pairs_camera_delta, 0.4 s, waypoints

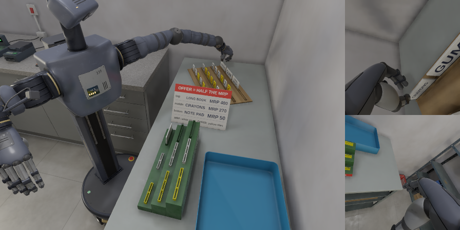R -386 153 574, 1 76 65, 61 51 -60, 96, tips 15 -12 123, 21 106 124, 4 106 125, -13 107 122, -28 104 102. L 384 -407 1526, -6 33 94, -98 14 -11, 16, tips 15 -31 124, 23 -62 126, 7 -62 126, -10 -40 66, -21 -39 60. Base. Camera 1641, -1 -76 -66

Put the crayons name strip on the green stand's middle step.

R: position x=+0 y=+0 z=+0 thumb thumb_x=+0 thumb_y=+0 thumb_z=+0 | L: position x=+0 y=+31 z=+25 rotation rx=+0.7 ry=-0.4 rz=-0.3 grip=-6 thumb thumb_x=+0 thumb_y=-4 thumb_z=+0 index index_x=+0 index_y=+5 index_z=+0 middle middle_x=+0 middle_y=+5 middle_z=+0 ring ring_x=+0 ring_y=+0 ring_z=-1 little little_x=+0 little_y=+0 little_z=+0 | base forward=+0 left=+0 turn_left=+0.0
